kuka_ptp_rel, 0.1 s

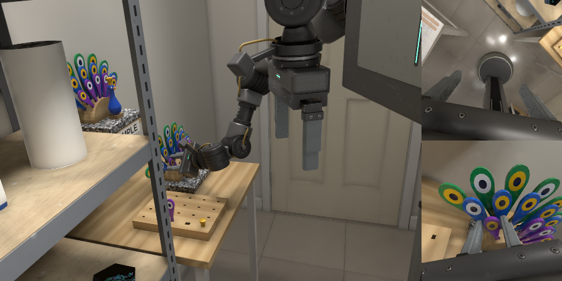R joints 42 46 -108 73 52 -69 -132, 554 -552 113, 67 -68 -31, -35 -66 67, 34. L joints 120 21 -100 138 -70 19 -153, 362 139 440, 0 0 -100, 0 -100 0, 110. Torso joints 905. Base. Camera 540 623 663, -10 -92 -38, -99 14 -8

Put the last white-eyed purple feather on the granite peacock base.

R: PTP_REL {A1 1.44, A2 0.05, A3 -3.87, A4 2.93, A5 5.05, A6 -2.19, A7 -3.11}
